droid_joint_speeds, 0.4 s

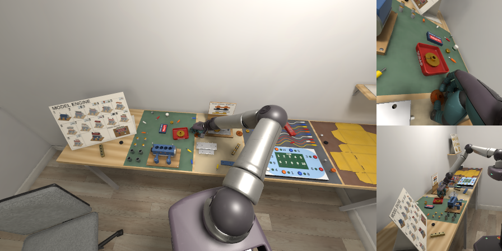R joints 48 82 40 83 -11 10 -70, 600 -83 4, 2 1 -100, 80 61 2, 12, tips 18 28 107, 18 66 108, 6 44 75, -10 40 66, -22 39 60. Torso joints 859. Base. Camera 17 133 879, 61 -16 -78, -25 -97 0

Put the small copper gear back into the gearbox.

[0.00, 0.00, 0.00, 0.00, 0.00, 0.00, 0.00, 0.93, 0.000, 0.007, 0.000, 0.000, -0.014, -0.003, 0.000, 0.000, -0.003, 0.000, 0.000, 0.000, 0.000, 0.000, 0.000, 0.000, 0.000, 0.000, 0.000]
